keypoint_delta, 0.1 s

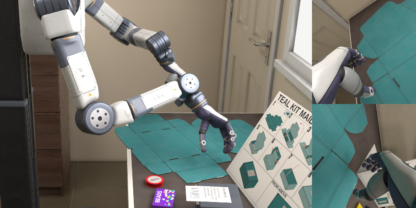R 212 656 1365, 3 82 -57, 95 15 27, 62, tips 15 8 125, 21 85 125, 4 86 125, -12 86 122, -27 85 109. L 96 604 1705, -14 99 -6, -93 -15 -33, 68, tips 15 -5 124, 21 -88 125, 4 -89 125, -12 -88 121, -28 -88 109. Base. Camera 720, 1 35 94, 100 -3 0

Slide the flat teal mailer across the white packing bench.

R503520502510498499490496492t500506500i500492500m500492500r500494500l500495500 L469531535504497496480499497t500493500i500506500m500508500r500505500l500505500 B500500500
